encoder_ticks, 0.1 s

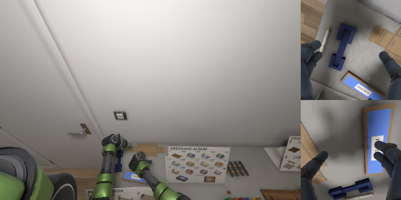R joints -54 17 56 -37 -55 -110, 420 154 65, -4 0 -100, -100 0 4, 88, tips 0 -53 146, 12 52 147, -12 52 147. L joints 19 -2 90 32 -74 93, 483 328 120, 8 20 -98, 52 -84 -12, 110, tips 0 64 145, 12 -63 147, -12 -63 147. Torso joints 831. Base. Camera 115 19 1043, 72 15 -67, 20 -98 0
1439,2243,2688,1625,1425,800,88,0,-53,146,12,52,147,-12,52,147,2268,2026,3072,2406,1207,3108,110,0,64,145,12,-63,147,-12,-63,147,831,0,0,2048

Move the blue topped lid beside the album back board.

1442,2259,2679,1635,1332,896,82,0,-48,146,12,49,147,-12,49,147,2268,2026,3072,2406,1207,3108,110,0,64,146,12,-63,147,-12,-63,147,831,0,0,2048
